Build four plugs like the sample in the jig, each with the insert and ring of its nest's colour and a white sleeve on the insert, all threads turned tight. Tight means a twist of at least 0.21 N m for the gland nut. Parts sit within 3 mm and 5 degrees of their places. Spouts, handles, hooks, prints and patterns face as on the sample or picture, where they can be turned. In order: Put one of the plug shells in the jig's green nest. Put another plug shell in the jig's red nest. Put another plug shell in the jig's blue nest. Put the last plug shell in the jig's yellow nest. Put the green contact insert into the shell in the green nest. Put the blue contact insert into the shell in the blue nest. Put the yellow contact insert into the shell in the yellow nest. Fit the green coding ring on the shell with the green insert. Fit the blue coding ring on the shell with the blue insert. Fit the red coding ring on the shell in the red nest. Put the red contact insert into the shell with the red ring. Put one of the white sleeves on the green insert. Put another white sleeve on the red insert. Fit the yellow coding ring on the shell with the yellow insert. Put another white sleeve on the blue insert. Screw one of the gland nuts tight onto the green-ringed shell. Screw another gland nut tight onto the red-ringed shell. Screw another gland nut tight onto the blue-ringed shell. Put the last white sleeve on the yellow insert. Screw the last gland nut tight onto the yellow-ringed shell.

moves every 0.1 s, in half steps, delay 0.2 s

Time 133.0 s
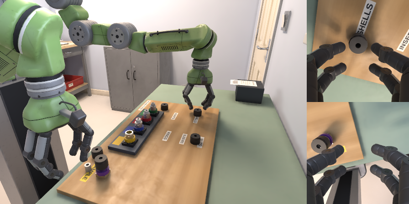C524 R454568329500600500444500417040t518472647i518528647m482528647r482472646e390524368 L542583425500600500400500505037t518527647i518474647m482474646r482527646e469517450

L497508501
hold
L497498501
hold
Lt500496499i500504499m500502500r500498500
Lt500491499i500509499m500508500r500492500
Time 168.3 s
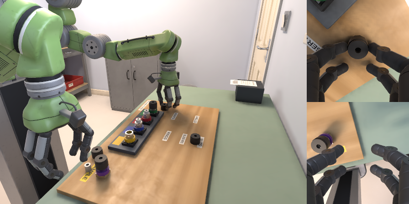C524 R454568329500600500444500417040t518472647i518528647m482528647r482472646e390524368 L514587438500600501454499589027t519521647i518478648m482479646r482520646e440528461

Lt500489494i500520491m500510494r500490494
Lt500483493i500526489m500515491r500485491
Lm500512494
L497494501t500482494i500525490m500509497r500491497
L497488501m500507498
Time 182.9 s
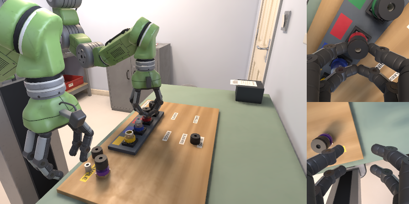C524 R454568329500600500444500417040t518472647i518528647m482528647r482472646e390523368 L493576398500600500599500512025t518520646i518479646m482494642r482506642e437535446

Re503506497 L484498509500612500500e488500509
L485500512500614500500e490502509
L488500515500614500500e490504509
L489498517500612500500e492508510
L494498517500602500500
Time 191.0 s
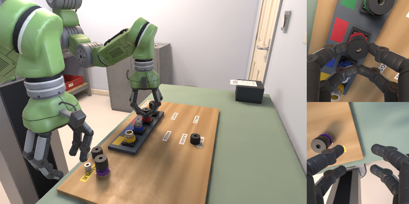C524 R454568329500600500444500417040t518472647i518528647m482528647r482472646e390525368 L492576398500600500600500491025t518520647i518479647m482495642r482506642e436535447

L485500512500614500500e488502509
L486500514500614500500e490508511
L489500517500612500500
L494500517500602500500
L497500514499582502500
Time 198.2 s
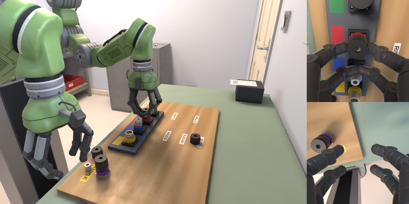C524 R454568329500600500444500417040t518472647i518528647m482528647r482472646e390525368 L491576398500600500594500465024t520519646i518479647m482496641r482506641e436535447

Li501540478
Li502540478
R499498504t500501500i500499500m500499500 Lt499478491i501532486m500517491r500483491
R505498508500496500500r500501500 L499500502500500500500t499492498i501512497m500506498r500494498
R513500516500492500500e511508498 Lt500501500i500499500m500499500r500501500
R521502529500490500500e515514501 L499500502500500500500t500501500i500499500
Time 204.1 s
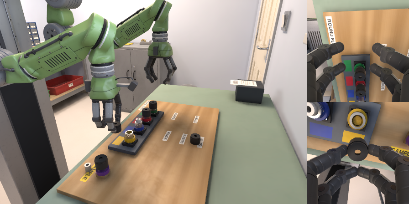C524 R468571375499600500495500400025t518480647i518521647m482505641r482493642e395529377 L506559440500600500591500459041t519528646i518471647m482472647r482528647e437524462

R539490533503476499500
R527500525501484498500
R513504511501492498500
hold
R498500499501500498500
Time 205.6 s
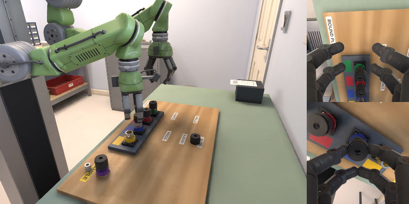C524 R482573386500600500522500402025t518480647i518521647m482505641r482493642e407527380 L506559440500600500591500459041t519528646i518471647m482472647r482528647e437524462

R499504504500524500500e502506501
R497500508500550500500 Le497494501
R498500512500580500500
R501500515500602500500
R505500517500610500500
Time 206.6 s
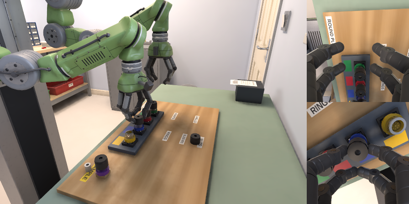C524 R484575390500600500418500442025t518480647i518521647m482505641r482493642e410533382 L506559440500600500591500459041t519528646i518471647m482472647r482528647e437523462

R515500499500610500500e517500500
R515500495500612500500e516498497
R514500492500612500500e514500497
R510500489501612498500
R509500486501612498500e510504495
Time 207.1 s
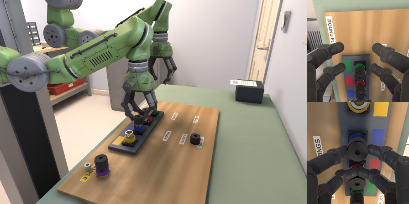C524 R489575391500600500409500541025t518480647i518521647m482505641r482493642e415534383 L506559440500600500591500459041t519528646i518471647m482472647r482528647e437524462

R506500485500610500500e507500494
R502500484500610500500e505500493
R500500483500612500500e501502492
R497500484501612498500e498502493
R493500485501612498500e494502493
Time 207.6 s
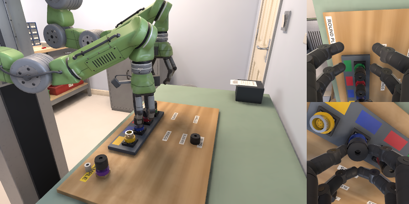C524 R491575387500600500488500599025t518480647i518521647m482505641r482493642e418535381 L506559440500600500591500459041t519528646i518471647m482472647r482528647e437524462

R488500485500612500500e492502493
R486500486500612500500e491504495
R484500490500612500500e489504496
R483500494500612500500e488504498
R482500498500612500500e485502499
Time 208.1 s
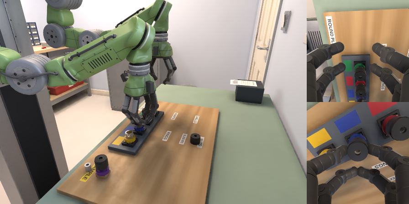C524 R489575383500600500579500561025t518480647i518521647m482505641r482493642e416535380 L506560440500600500591500459041t519528646i518471647m482472647r482528647e437524462

R481500499501612498500e485506501
R482500504500612500500e487512501
R483500506500610500500e491514501
R486500508500592500500e495514502
R489500507500568500500
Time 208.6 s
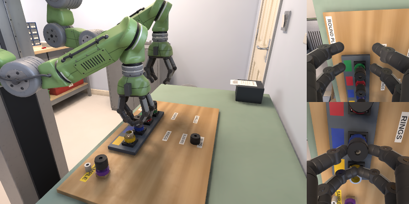C524 R485575383500600500593500463025t518480647i518521647m482505641r482493642e412537379 L506559440500600500591500459041t519528646i518471647m482472647r482528647e437524462

R494500504500538500500
hold
hold
R498500499500496500500t500514495i500480492m500494497r500506497
R498498499500494500500t500505499i500493498m500498499r500502499
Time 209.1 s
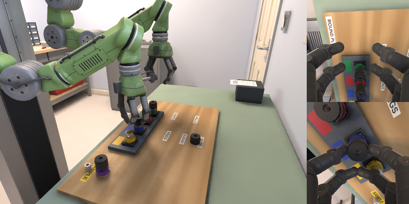C524 R483575384500600500561500421025t518480647i518521647m482505641r482493642e410540380 L506559440500600500591500459041t519528646i518471647m482472647r482528647e437524462

R499498497500488500500t500499500i500501500m500501500r500499500
R501498496500478500500t500499500i500501500r500499500
R503498497500460500500t500498500i500501500m500502500r500498500
R506498496498440499500t500498500i500502500m500502500r500498500
R509498493498418499500t500495499i500505499m500509501r500492501
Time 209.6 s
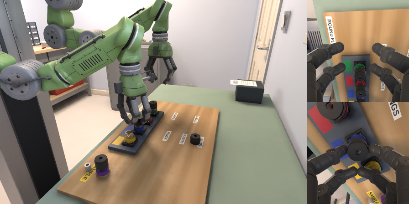C524 R483575384500600500569500427029t518478647i518523647m482506642r482492642e411539380 L506559440500600500591500459041t519528646i518471647m482472647r482528647e437524462

R513498494500400500500t500494499i500505499m500515503r500487503
R514498497500392500500t500496500i500502500m500515504r500487504
R515498499500388500500t500500501m500512503r500490503
R514498503500388500500t500502500i500499500m500507502r500494502
R512498507500388500500r500496501
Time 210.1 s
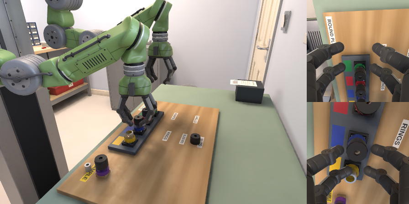C524 R487575382500600500600500497040t518472646i518527646m482519644r482481645e413535379 L506559440500600500591500459041t519528646i518471647m482472647r482528647e437524462

R511500510500390500500m500502501e509476503
R510498512501390498500e507474505 Le503500499
R505490515501388498500
R501484515500388500500
R498480516500390500500
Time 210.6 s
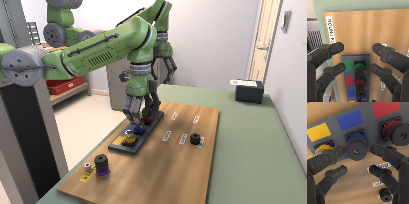C524 R491575385500600500553500585037t518474646i518526647m482526646r482474647e415529380 L506559440500600500591500459041t519528646i518471647m482472647r482528647e437523462

R498480516500390500500
R492488516500390500500
R488496515500390500500
R487500512500390500500
R486498510500388500500
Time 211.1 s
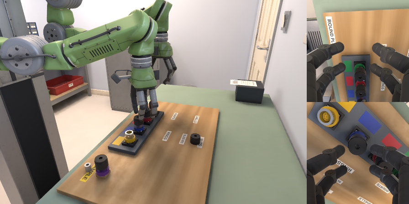C524 R491571389500600500455500589037t518474646i518526647m482526647r482474647e415522382 L506560440500600500591500459041t519528646i518471647m482472647r482528647e437524462

R483498506500388500500e487498501
R482498504500388500500e487510500
R481500499500390500500e488512498
R480500497502390501500e486508497
R482502491500388500500e487508495
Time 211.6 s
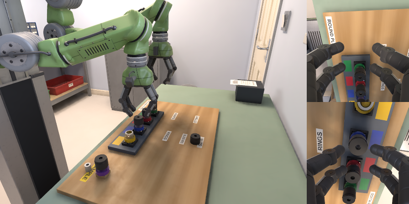C524 R487571391500600500400500507037t518474646i518526647m482526647r482474647e411521382 L506559440500600500591500459041t519528646i518471647m482472647r482528647e437524462

R483508489500388500500e489512496
R485516488500390500500e489510496
R488520485500388500500e491512495
R493514485500388500500e495512496 Le503498499
R495506485500394500500e498502495
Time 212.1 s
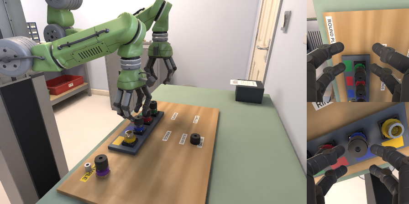C524 R483573389500600500443500418037t518474646i518526647m482526647r482474647e407523381 L506560440500600500591500459041t519528646i518471647m482472647r482528647e437524462

R499500487500414500500e500494496
R499498491500440500500
R498500495500468500500
hold
hold
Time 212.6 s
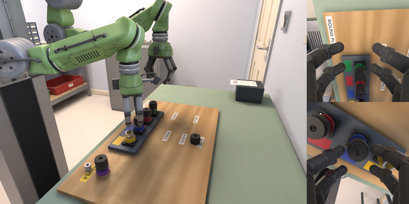C524 R482575386500600500523500403037t518474646i518526647m482526647r482474647e406524380 L506559440500600500591500459041t519528646i518471647m482472647r482528647e437524462

hold
Rt500505500i500495500m500494500r500506500
Rt500511500i500489500m500489500r500511500
Rt500512500i500488500m500488500r500512500
Rt500503500i500497500m500498500r500502500
Rt500505497i500490496m500494497r500506497
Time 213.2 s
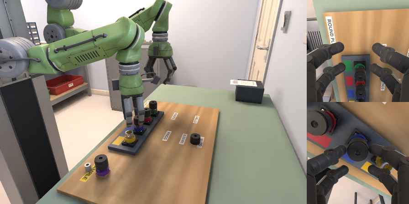C524 R482575386500600500528500404029t518478647i518523647m482522647r482478647e406524380 L506559440500600500591500459041t519528646i518471647m482472647r482528647e437524462

R498500499t500511494i500481491m500488493r500513493
Rt500515493i500476489m500482491r500519491
Ri500478491r500514494
R497498503500514500500t500518493i500477491m500490496r500509496
R496498505500538500500m500491497
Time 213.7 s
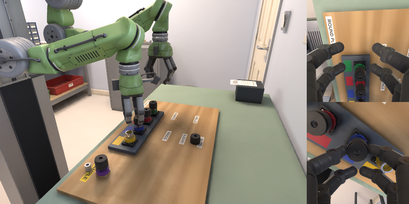C524 R482575386500600500528500404026t518479646i518520646m482507641r482494642e406524380 L506560440500600500591500459041t519528646i518471647m482472647r482528647e437524462

R498500510500566500500t500518494
R499500515498592499500
R503498516498608499500
R505500515501612498500
R508500514501612498500
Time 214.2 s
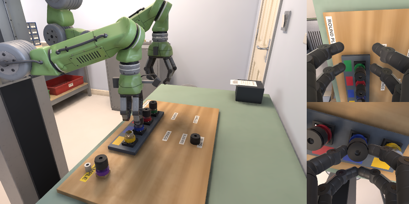C524 R482575388500600500483500402025t518480646i518521646m482506642r482494642e407526381 L506559440500600500591500459041t519528646i518471647m482472647r482528647e437524462

R510500512500614500500
R512500509500614500500
R513500505500612500500
R515500501500612500500
R516500497500612500500
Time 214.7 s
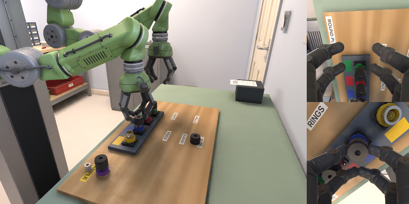C524 R485575391500600500406500466025t518480647i518521646m482506642r482494642e411531382 L506559440500600500591500459041t519528646i518471647m482472647r482528647e437524462

R515500495500612500500
R512500491500612500500
R510500489501614498500e512506496
R507498486501614498500e508500495
R504500484500612500500e505500493
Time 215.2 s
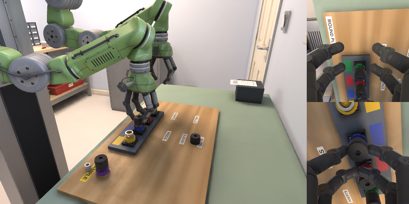C524 R490576390499600500423500564025t518480647i518521646m482506642r482494642e416535382 L506559440500600500591500459041t519528646i518471647m482472647r482528647e437524462

R502500484500612500500e505502493
R497500484500612500500e501504492
R495500483501612498500e496504492
R493500485501614498500e492502493
R488498487500614500500e491502495
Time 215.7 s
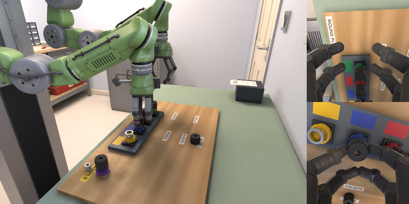C524 R491576386500600500517500599025t518480647i518521646m482506642r482494642e417535381 L506559440500600500591500459041t519528646i518471647m482472647r482528647e437524462

R484500490500612500500e489504496
R484500492500612500500e488504498
R482500496500612500500e486502497
R482500498500614500500
R482498502501614498500
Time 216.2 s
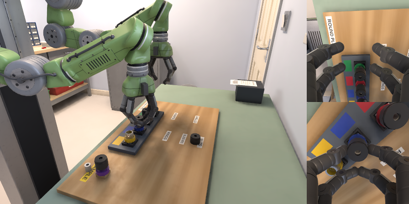C524 R488576383500600500594500535025t518480647i518521646m482506642r482494642e415536380 L506559440500600500591500459041t519528646i518471647m482472647r482528647e437524462

R483500505501614498500
R485500507500602500500
R489498507499582502500
R493500506500554500500
hold
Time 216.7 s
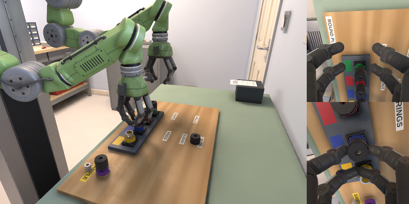C524 R484576383500600500579500438025t518480647i518521646m482506642r482494642e412541380 L506559440500600500591500459041t519528646i518471647m482472647r482528647e437523462

hold
R498498499500500500500
hold
hold
R498498499500498500500t500509497i500487496m500496498r500505498
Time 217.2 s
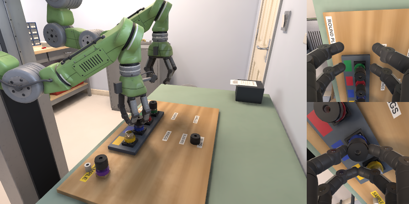C524 R483576384500600500562500421025t518480647i518521646m482506642r482494642e411541380 L506559440500600500591500459041t519528646i518471647m482472647r482528647e437523462

R498498499500496500500t500501500i500499500m500499500r500501500
R499498497498488499500t500499500i500501500m500501500r500499500
R500498496498478499500t500498500i500501500m500502500r500498500
R502498494500460500500t500498500i500502500m500502500r500498500
R505498493500442500500t500498500i500502500m500503500r500497500
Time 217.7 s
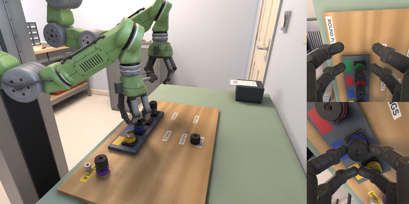C524 R483576384500600500567500426029t518478647i518523647m482507642r482493642e411541380 L506559440500600500591500459041t519528646i518471647m482472647r482528647e437523462

R508500495500418500500t500494499i500506499m500512502r500488502
R512498496500400500500t500495499i500504499m500515503r500486503
R514498497500392500500t500498500i500501500m500514504r500486504
R515498499500390500500
R514498503501390498500m500505501r500495501
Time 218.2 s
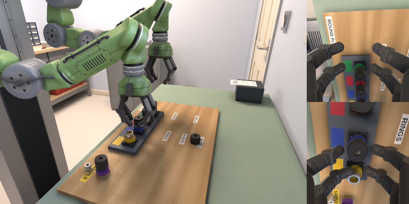C524 R486575382500600500599500487040t518472646i518528646m482519644r482481644e413538379 L506559440500600500591500459041t519528646i518471647m482472647r482528647e437523462

R512498507501388498500r500497500
R511498510500390500500m500502500r500498500
R510496514500390500500
R505488515500390500500
R503482516500390500500
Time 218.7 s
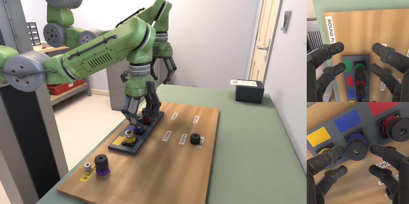C524 R490575384500600500563500578037t518473647i518526647m482526646r482474646e415533380 L506559440500600500591500459041t519528646i518471647m482472647r482528647e437523462

R500478517500390500500
R496480516500390500500
R493488514500390500500
R489496513500390500500
R487498512500390500500
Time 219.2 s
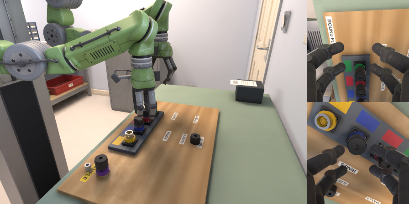C524 R491571388500600500466500594037t518473647i518526647m482526646r482474646e416526381 L506559440500600500591500459041t519528646i518471647m482472647r482528647e437523462

R485498512500390500500
R482498508500390500500
R480500503502390501500
R481498499502390501500
R482498496500390500500e486500497
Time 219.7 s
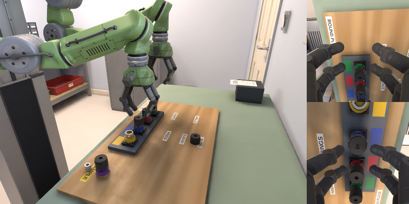C524 R488571391500600500402500519037t518473647i518526647m482526646r482474646e413522382 L506560440500600500591500459041t519528646i518471647m482472647r482528647e437523462

R483502494500390500500e486510497
R484510492500390500500e486514497 Le503498499
R485516488500390500500
R487526484500390500500
R491518484500390500500
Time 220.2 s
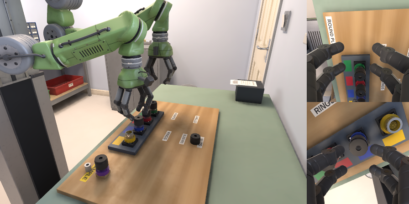C524 R483572390500600500432500427037t518473647i518526647m482526646r482474646e408522382 L506559440500600500591500459041t519528646i518471647m482472647r482528647e437523462

R495506483500394500500
R497500486500414500500
R499498491500440500500
R500498496500468500500
R498498499
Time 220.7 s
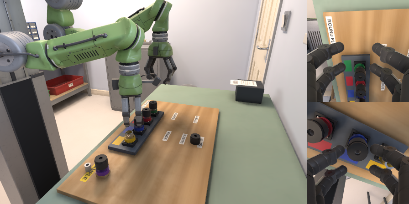C524 R482575386500600500516500401037t518473647i518526647m482526646r482474646e406520380 L506559440500600500591500459041t519528646i518471647m482472647r482528647e437523462

hold
hold
Rt500503500i500497500m500498501r500502501
Rt500509500i500491500m500493501r500508501
Rt500513500i500488500m500488500r500512500
Rt500512500i500488500m500487500r500512500
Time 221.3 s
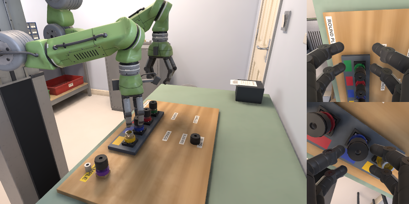C524 R482575386500600500524500403035t518475647i518525647m482526647r482475647e406519380 L506559440500600500591500459041t519528646i518471647m482472647r482528647e437523462

Rt500505497i500492496m500494497r500506497
Rt500510494i500482492m500489494r500511494
R498502499500504500500t500515492i500475488m500485491r500515491
R499500504501526498500i500477490e502516501 Le503498499
R497500508501552498500t500518493i500475490m500490496r500510496
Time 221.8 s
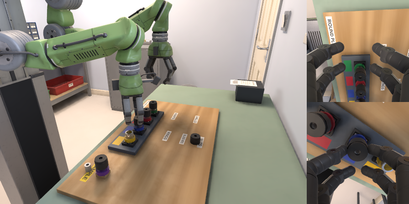C524 R482576386500600500524500403026t518479647i518521647m482510643r482490643e406519380 L506559440500600500591500459041t519528646i518471647m482472647r482528647e437523462

R498500512500580500500m500492497
R500498517500600500500
R505498517500610500500
R507500515500612500500
R510500512500612500500
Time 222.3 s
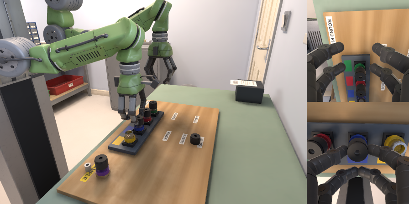C524 R483576389500600500460500408025t518479646i518521646m482506642r482494642e406524381 L506559440500600500591500459041t519528646i518471647m482472647r482528647e437523462

R511500510500612500500
R512500507500612500500
R514500503501614498500
R515500499501612498500
R515500495500612500500e520508499 Le503498499
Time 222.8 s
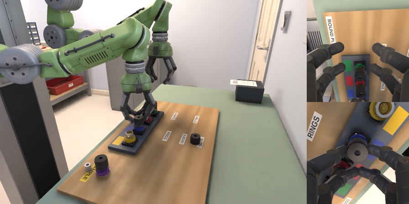C524 R486576391500600500401499489025t518480646i518521646m482506642r482495642e411528382 L506559440500600500591500459041t519528646i518471647m482472647r482528647e437523462

R514498492500612500500
R512498490500612500500
R509500486500612500500
R506500485500612500500
R502500484500612500500
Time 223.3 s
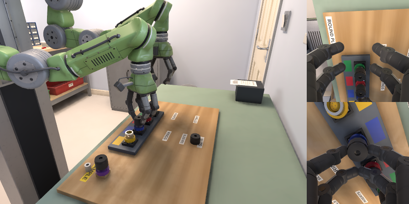C524 R490576390499600500440500580025t518480646i518521646m482506642r482495642e416532382 L506559440500600500591500459041t519528646i518471647m482472647r482528647e437523462

R500500483500612500500
R495500483500612500500e498508493
R493498485500612500500e492500493
R488500485500612500500e491500495
R487500489498612499500e489502496
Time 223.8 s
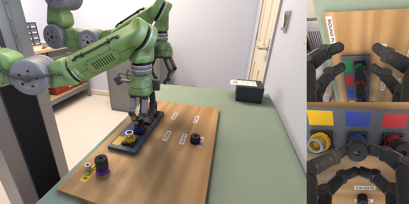C524 R491576385499600500539500592025t518479646i518520646m482506642r482495642e418536381 L506559440500600500591500459041t519528646i518471647m482472647r482528647e437523462

R484498492498612499500e488504498
R483498494500612500500e488504498
R482500496501612498500
R481500499500612500500
R482500504500612500500
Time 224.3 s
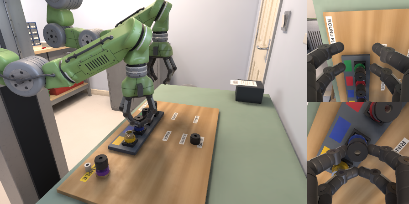C524 R487576383500600500599500514025t518479646i518521646m482506642r482495642e414536379 L506559440500600500591500459041t519528646i518471647m482472647r482528647e437523462

R485498507500608500500
R486498508500592500500
R489500507500568500500
R494500504500536500500
R497498501500512500500
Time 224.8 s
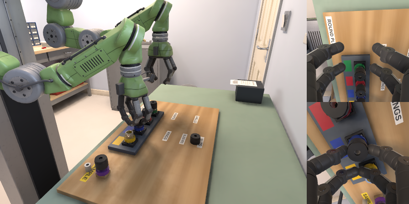C524 R484576384500600500570500428025t518479646i518521646m482506642r482495642e412541380 L506559440500600500591500459041t519528646i518471647m482472647r482528647e437523462

hold
hold
R498498499500498500500t501514495i499481493m500494497r500506497
R498498499500496500500t500505499i500493498m500498499r500502499
R499498497500488500500t500499500i500501500m500501500r500499500
